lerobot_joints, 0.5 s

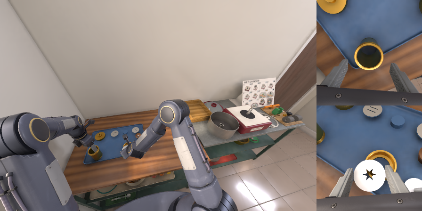R joints -28 59 9 110 41 -28 126, 468 119 58, 54 39 -75, 59 -81 0, 58. L joints -12 35 -35 94 0 51 128, 482 325 134, 0 0 -100, -59 -81 0, 78. Torso joints 510. Base. Camera 57 -17 754, 75 -17 -64, -21 -98 0
{"right_j1.pos": -27.6, "right_j2.pos": 59.3, "right_j3.pos": 8.8, "right_j4.pos": 110.2, "right_j5.pos": 40.5, "right_j6.pos": -27.7, "right_j7.pos": 125.8, "right_grip.pos": 53, "left_j1.pos": -12.4, "left_j2.pos": 34.6, "left_j3.pos": -34.6, "left_j4.pos": 93.8, "left_j5.pos": -0.4, "left_j6.pos": 50.6, "left_j7.pos": 128.0, "left_grip.pos": 71, "t1.pos": 509.9, "forward.pos": 0.0, "left.pos": 0.0, "turn_left.pos": 0.0}

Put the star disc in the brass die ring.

{"right_j1.pos": -24.9, "right_j2.pos": 60.4, "right_j3.pos": 7.9, "right_j4.pos": 105.8, "right_j5.pos": 38.6, "right_j6.pos": -24.2, "right_j7.pos": 123.9, "right_grip.pos": 48, "left_j1.pos": -12.4, "left_j2.pos": 34.6, "left_j3.pos": -34.6, "left_j4.pos": 93.8, "left_j5.pos": -0.4, "left_j6.pos": 50.6, "left_j7.pos": 128.0, "left_grip.pos": 71, "t1.pos": 509.9, "forward.pos": -0.1, "left.pos": 0.1, "turn_left.pos": 0.0}
